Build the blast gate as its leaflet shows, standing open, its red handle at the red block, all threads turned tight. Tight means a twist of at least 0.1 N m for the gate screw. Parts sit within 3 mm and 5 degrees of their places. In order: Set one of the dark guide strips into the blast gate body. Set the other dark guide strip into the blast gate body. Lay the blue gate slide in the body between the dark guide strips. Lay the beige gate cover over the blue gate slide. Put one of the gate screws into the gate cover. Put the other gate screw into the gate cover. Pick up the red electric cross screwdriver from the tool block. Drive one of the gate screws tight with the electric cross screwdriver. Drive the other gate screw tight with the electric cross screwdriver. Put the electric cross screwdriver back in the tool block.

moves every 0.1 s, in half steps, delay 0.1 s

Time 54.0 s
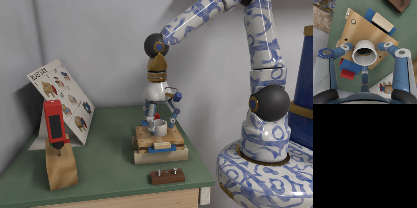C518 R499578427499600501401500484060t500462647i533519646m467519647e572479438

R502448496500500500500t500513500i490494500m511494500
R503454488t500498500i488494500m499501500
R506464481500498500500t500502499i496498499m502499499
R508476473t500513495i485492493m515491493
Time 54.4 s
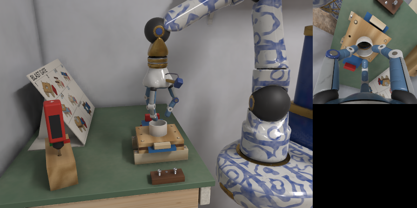C518 R500568425499600501401499483042t500469647i522513647m474516647e577478434

R510486467t500504500i498499500m503498500
R512496459t500503501i498499501m504497501
R514506454t500500502i501501503m499501503
R516516446498498499500t500503501i499499501m502499501
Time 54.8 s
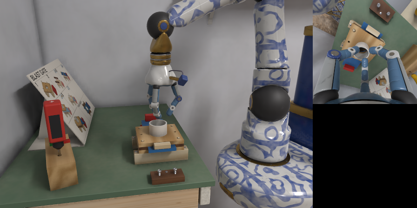C518 R503567417499600501402500483029t500477647i518510646m480511646e578478434

R517522439t500502499i498498499m502499499
R518530436498498499500t500513495i484490492m516491492
R520536432t500502500i499500500m501499500
R519540434500498500500t500504499i495497498m505497498
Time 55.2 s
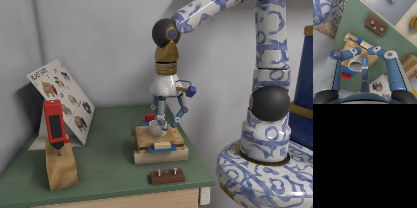C518 R507574403500600500402500481008t500486644i509505643m490506643e577477428

R518540442t500495503i508505504m494503504
R514540454498498499500
R512540464
R507538475
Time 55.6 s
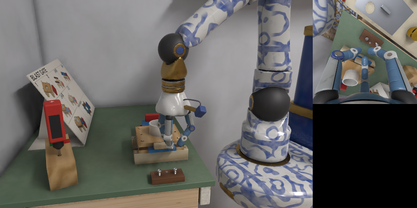C518 R510582393500600501402500480021t500481647i516509646m484509646e575477416

R505534485
R502524495
R501514498
R500506500
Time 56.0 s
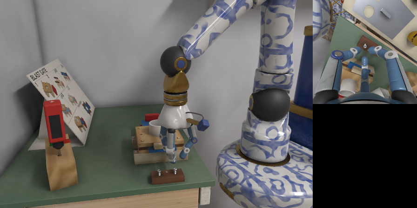C518 R511588391500600500402500480022t500481647i517509647m484509647e574477409

R500502500
hold
hold
hold
R500516500
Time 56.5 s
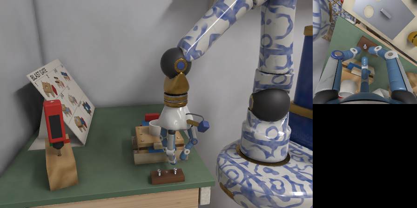C518 R511588391500600500402500480022t500481647i517509647m484509647e574477408

R502532501
R503536499
R500528500
R500520500
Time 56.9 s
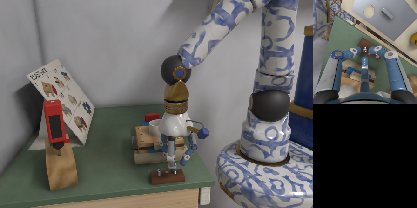C518 R511594391500600500402500480022t500481647i517509647m484509647e572479401

R500516500
hold
hold
hold
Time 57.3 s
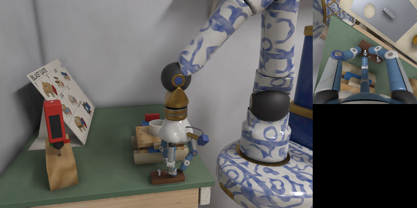C518 R511597391500600500402500480022t500481647i517509647m484509647e571480399

Rt500503500i497499500m502499500
Rt500506500i496498500m504498500
Ri495497500
Rt500506500i495497500m505498500
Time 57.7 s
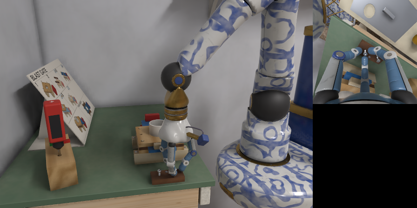C518 R511597391500600500402500480014t500486647i513508647m487508647e571480399

Rt500506500i495497500m504497500
Rt500506500i495497500m504497500
Rt500502499i499499499m501499499
Rt500504498i495497497m506497497
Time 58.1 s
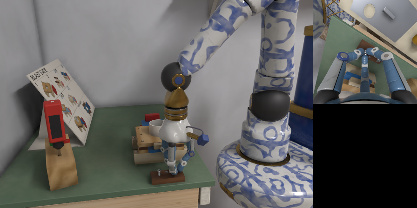C518 R511597391500600500402500480007t500490648i510506648m489506648e571479399

Rt500505496i492495495m508496495
hold
hold
R500490500i493496496
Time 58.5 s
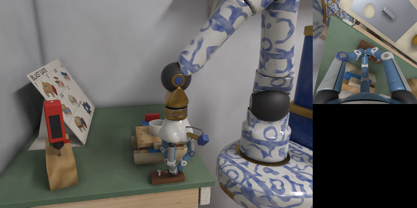C518 R511597391500600500402500480006t500490646i510505647m490506646e571480399

R500476500
R501464503
R501456507
R500454515
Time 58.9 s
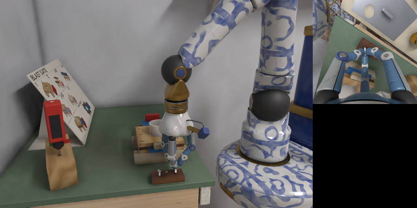C518 R511590391500600500402500480006t500490646i510505647m490506646e574478407

R501456522
R502458534e510498588
R502458543e512502600
R503460552
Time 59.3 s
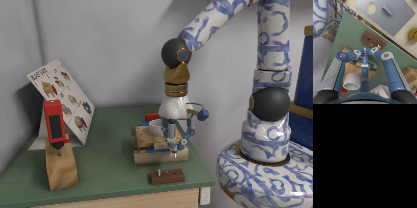C518 R511581398500600500402500480006t500490646i510505647m490506646e576477426

R505462557t500505498i492497496
R506464564502500501500
R506466569
R506470569502502501500
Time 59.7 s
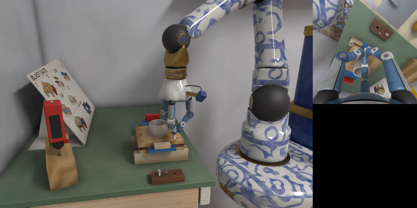C518 R512573411499600499402499480006t500490646i510506647m490506646e582480443

R506478564501504498500e528516546
R507486558501504498500e522512534
R505494553503504499500e518510524
R504506544e512506512
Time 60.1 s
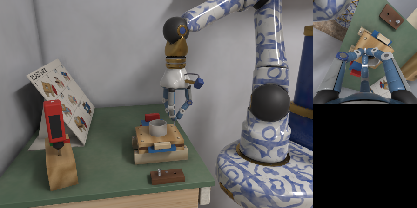C518 R513570424500600499401500483006t500490646i510506647m490506646e587483452

R503516532501502498500
R503524523500502500500
R500526513
R502522505
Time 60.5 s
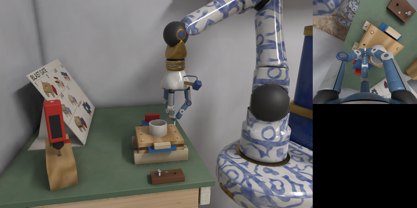C518 R514575429500600500401500484006t500490646i510506647m490506646e587483453

R499514502
R500506500
R500504500
hold
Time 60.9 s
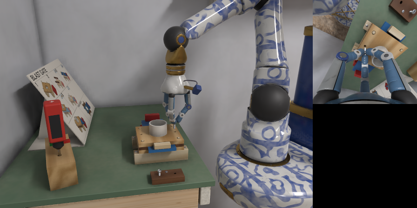C518 R514577430500600500401500484006t500490646i510506647m490506646e586483452

R500500500
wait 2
R503502499
R503506497499500497500
R503506497
R501506498
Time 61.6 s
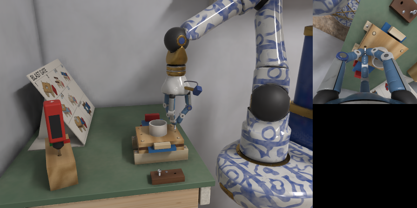C518 R514578429501600500401501484006t500490646i510506647m490506646e586483452

R500508500
R500512500
R500514500
R500516500
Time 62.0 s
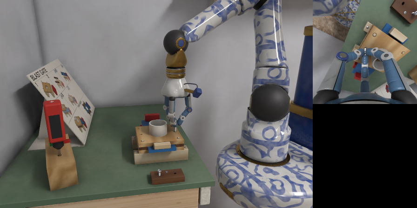C518 R514580429501600500401501484006t500490646i510506647m490506646e585483451

R501518498
R501518498
R500512500
hold
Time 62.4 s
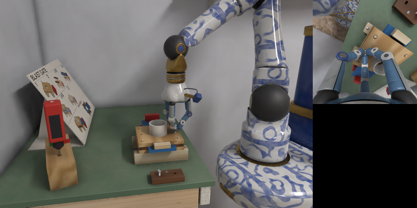C518 R514583429501600500401501484006t500490646i510506647m490506646e583482449

hold
hold
Rt500502499i496498498m503498498
R500500500t500499500i499500500m501500500
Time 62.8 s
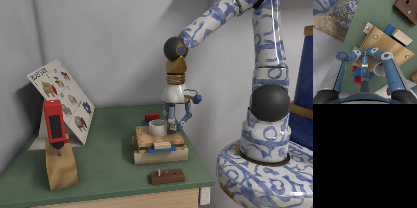C518 R514584429501600500401501484006t500490646i510506647m490506646e583482449

Ri501501500m499500500
Rt500499500i502501500m499501500
Rt500498500i502501500m498501500
Rt500497500i502501500m498502500
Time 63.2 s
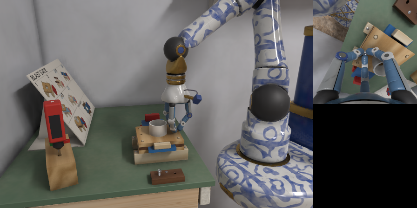C518 R514584429501600500401501484010t500488647i511507647m488507647e583482449

Rt500495500i504502500m496502500
Rm497502500
Rt500497500m499501500
hold
